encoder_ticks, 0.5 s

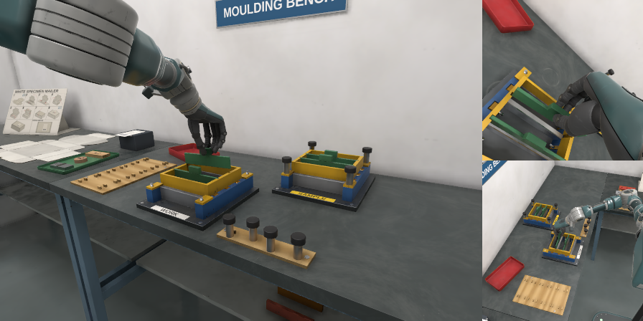R joints 38 69 -55 106 43 -49 40, 538 -307 138, 4 -4 -100, 100 7 3, 6, tips 15 38 124, 21 59 125, 4 59 125, -12 53 121, -28 56 109. Torso joints 790. Base. Camera -40 -820 347, 79 54 -30, 56 -83 -3
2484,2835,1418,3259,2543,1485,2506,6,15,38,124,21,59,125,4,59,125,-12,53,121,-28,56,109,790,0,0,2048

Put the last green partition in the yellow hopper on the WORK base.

2475,2821,1418,3255,2516,1477,2533,0,14,54,118,20,50,122,4,51,122,-13,53,121,-27,56,109,790,0,0,2048
